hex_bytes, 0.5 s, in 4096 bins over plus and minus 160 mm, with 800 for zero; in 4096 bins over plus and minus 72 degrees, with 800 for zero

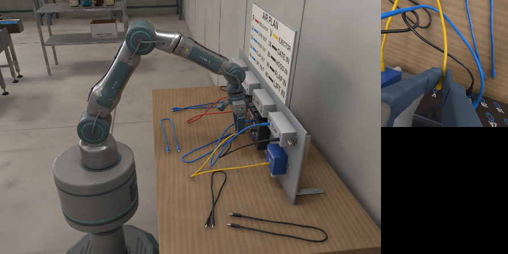R 196 740 1239, 14 99 -10, -11 11 99, 8. Base. Camera 1663, -1 50 87, 100 1 0

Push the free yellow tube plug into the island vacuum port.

7E3805957800800800EDB800800800
